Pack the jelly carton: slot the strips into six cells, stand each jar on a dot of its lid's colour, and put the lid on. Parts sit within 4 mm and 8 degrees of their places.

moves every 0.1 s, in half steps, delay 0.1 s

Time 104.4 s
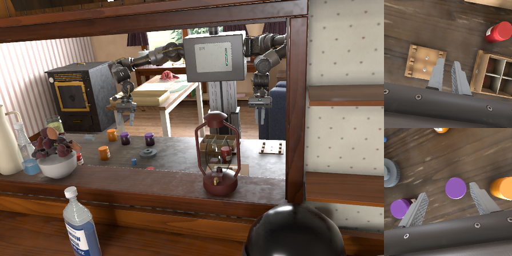C521 R389659687484590460410504543076e373590770 L572648623487591460405499530016e635554650

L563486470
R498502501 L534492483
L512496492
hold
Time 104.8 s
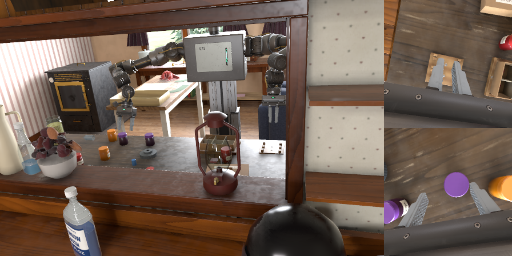C521 R388664688482591464410500543076e374594768 L585645617487590459405500530016e649557658

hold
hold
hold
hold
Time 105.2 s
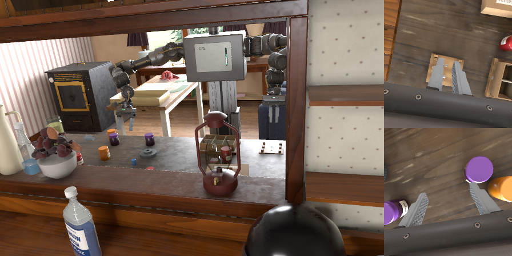C521 R387664688482591463410500544076e374593768 L585645617487590459405500530016e649557658

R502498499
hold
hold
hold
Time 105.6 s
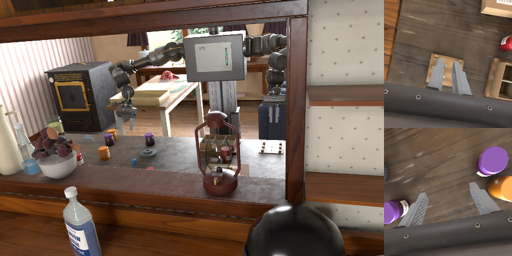C521 R388664688482591463410500544076e374594768 L585645617487590459405500530016e649557658

R470500502500504500500
R438500504500510500500
R402500507500516500500
R390500508500518500500
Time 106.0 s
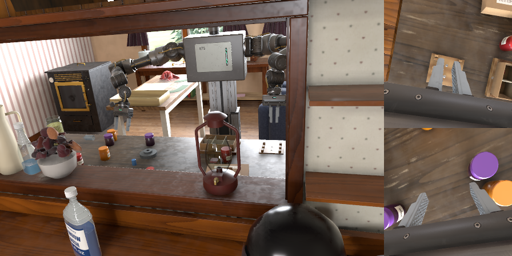C521 R381664688481591464412500547076e374592769 L586645617487590459405500530016e649557658

R397500509500518500500
R422498507498514501500
R458498504
hold
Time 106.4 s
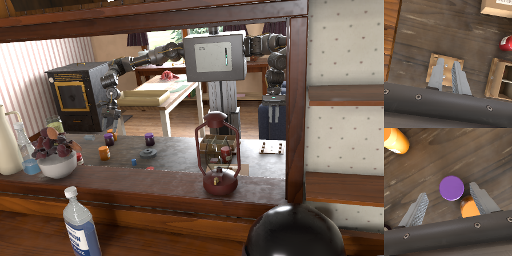C521 R363664689478591466417501556076e373588772 L585645617487590459405500530016e649557658

hold
hold
hold
hold
hold
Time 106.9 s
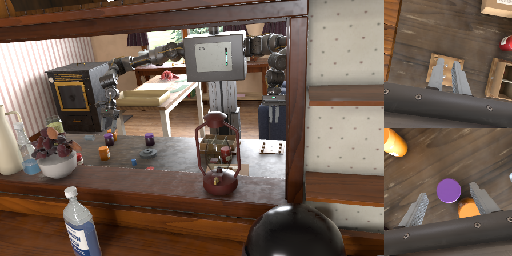C521 R362664690477591466417500556076e373587773 L585645617487590459405500530016e649557658

R500502500
hold
hold
hold
R498514496
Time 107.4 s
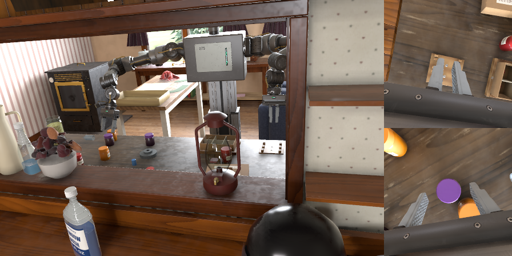C521 R362664690477591466417500556076e373587773 L585645617487590459405500530016e649557658

R496530491
R497540493501500502500
R498538496
R500524500
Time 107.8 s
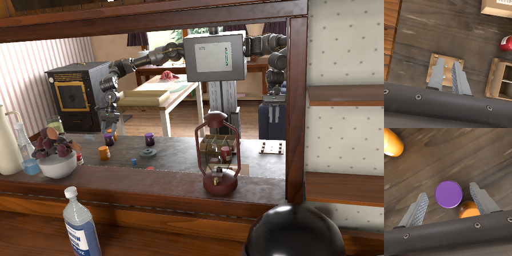C521 R361669688477591466417500556076e374590772 L585645617487590459405500530016e649557658

hold
hold
R502498499500500500460
hold
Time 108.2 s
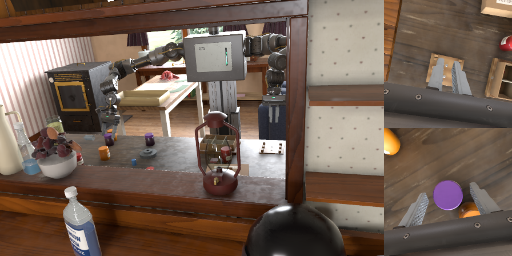C521 R361672688476591466417499556076e374592771 L585645617487590459405500530016e649557658

R500500500
hold
hold
hold
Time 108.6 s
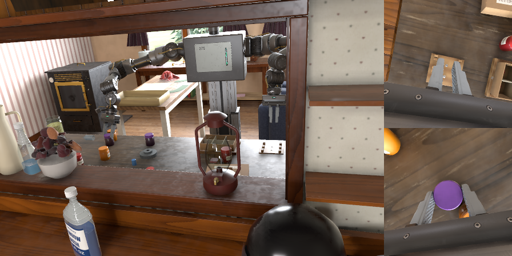C521 R361672688476591466417499556049e374592771 L585645617487590459405500530016e649557658

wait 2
R500470500
R502438499
R511404495500498500500
R530392493500494500500
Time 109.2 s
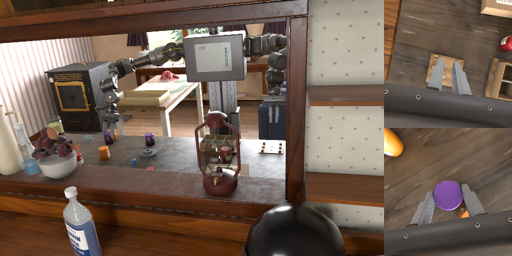C521 R361667688476591466417500556049e374590772 L585645616487590459405500530016e649557658

R559398485500490500500
R587420479500484500500e496490467
R610454471500480500500e497498453
R620478468500476500500e500502441
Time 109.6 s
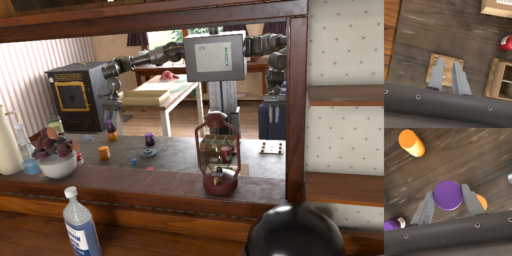C521 R371649686478591465414499551049e373586769 L585645617487590459405500530016e649557658

R628496467501476497500e500500432
R628502467501474497500e505490419
R629504466500476500500e504480411
R628502467500476500500e510476401
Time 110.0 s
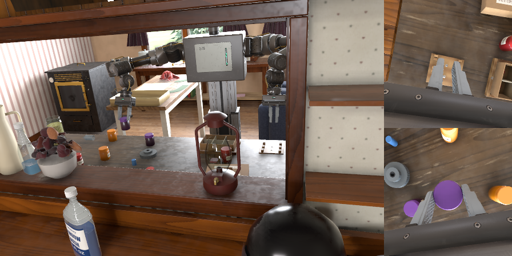C521 R394646680484591462407500538049e373585756 L585645617487590459405500530016e649557658

R627502470500476500500e520476393
R627502470502474499500e529474384
R628502469500474500500e536470379
R627502470499476498500e548460378
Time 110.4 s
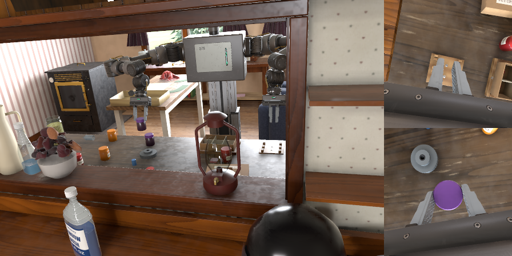C521 R418647674490591460402499522049e376581736 L585645617487590459405500530016e649557658

R628502469499476498500e562448374
R625502470500476500500e572444371
R625502470500476500500e587440376
R627502471500476500500e597436384
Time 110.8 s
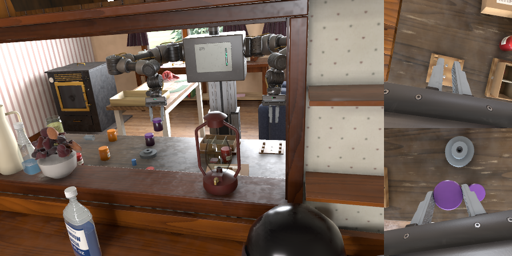C521 R442648668497591459400500506049e387572712 L585645617487590459405500530016e649557658

R627502470502476499500e611436391
R625500470500476500500e608452408
R623502471500476500500e606480419
R626502472499476498500e603498432
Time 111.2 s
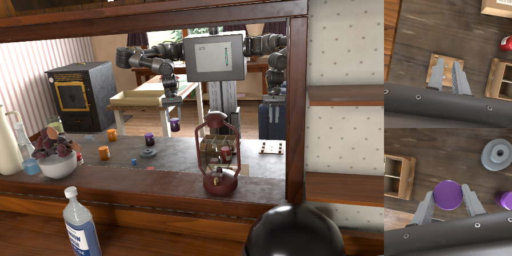C521 R466649662503591459400499491049e408561691 L585645616487590459405500530016e649557658

R625502470499476498500e596508441
R627504470499476498500e602508448
R627500470500476500500
R624502473500476500500
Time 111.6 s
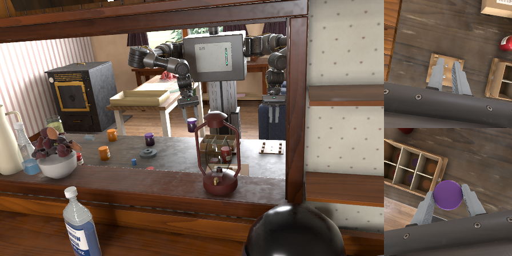C521 R490649657510591460403500475049e427561678 L585645616487590459405500530016e649557658

R616500475499478498500
R606502477499480498500
R591500479499482498500
R573500483500484500500
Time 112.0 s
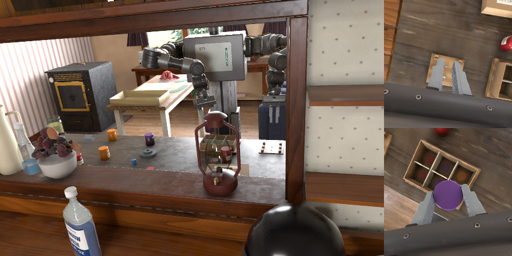C521 R512650652516591462408500461049e445563672 L586645616487590459405500530016e649557658

R544500491
hold
R503498501
hold
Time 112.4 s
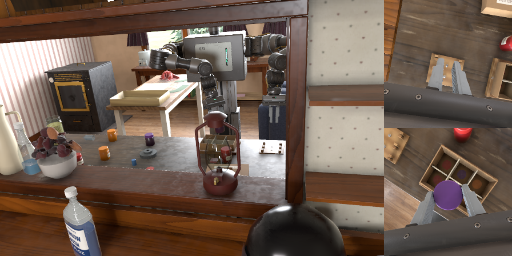C521 R523650649518591464411500454049e453565671 L586645616487590459405500530016e649557658

hold
hold
R499510498499500498500
R499524498497500499500
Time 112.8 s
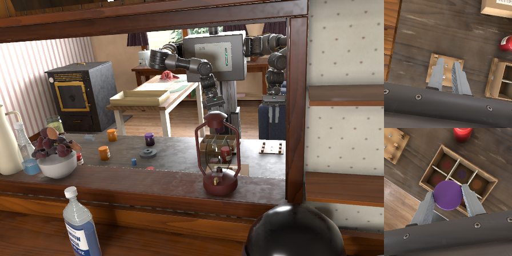C521 R522650649519591464411500455049e453565671 L585645617487590459405500530016e649557658

R497538499
R498542501
R498540501
R501536502
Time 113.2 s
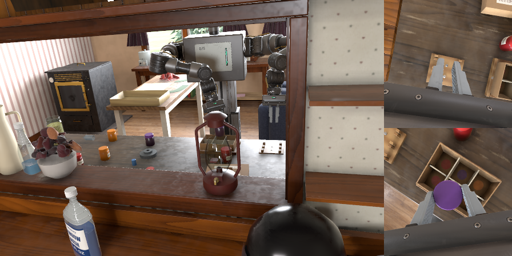C521 R522657649519591463411500455049e453570670 L585645617487590459405500530016e649557658

R500536500
R498540501e500526500
R498542501
R498540501
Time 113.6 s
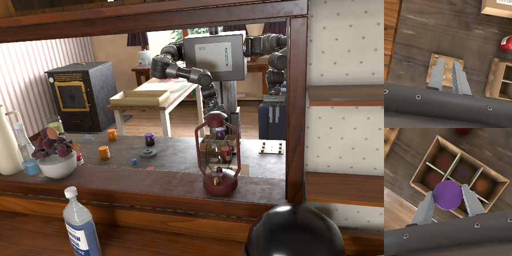C521 R522664649519591463411500455049e453576671 L586645617487590459405500530016e649557658

R501530502
R501516502
R501506502
hold
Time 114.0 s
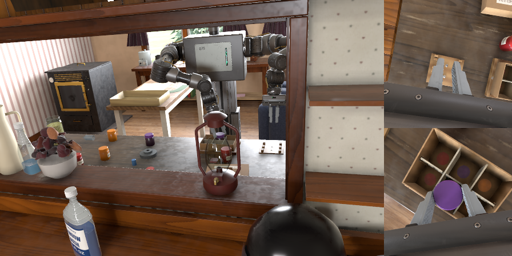C521 R522670649519591463411500455049e453581671 L585645616487590459405500530016e649557658

hold
R500500500502500499510
R500500500502500499509
hold
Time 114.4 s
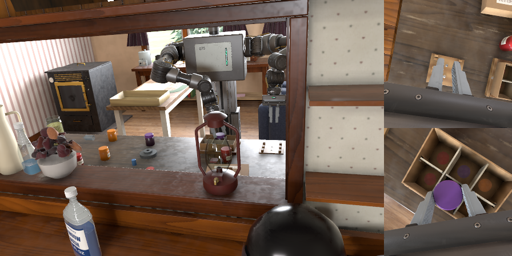C521 R522671649519591463411500454054e453581671 L585645617487590459405500530016e649557658

hold
R498484501
R498458501
R490428502
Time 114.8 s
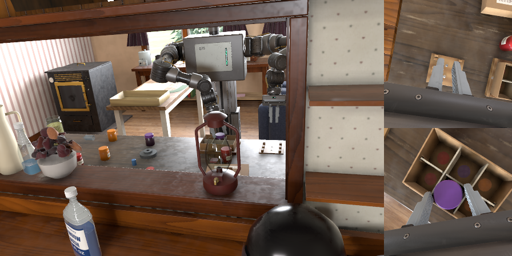C521 R522669649519591463411500455058e453580671 L585645616487590459405500530016e649557658

R473408508500504500500
R444416516500510500518
R411446527500516500500
R388478533500518500500e417466524
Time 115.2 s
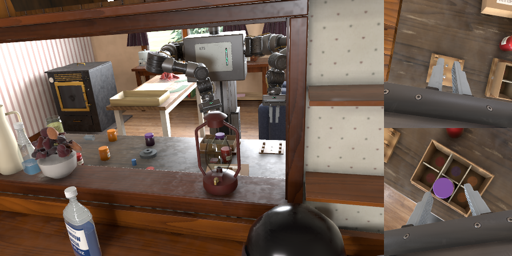C521 R516654651518591462409500458063e448569671 L586645617487590459405500530016e649557658

R375496534501520502500e406480531
R377504533503520501500e403490537
R378506535503520501500
R378508537500520500500
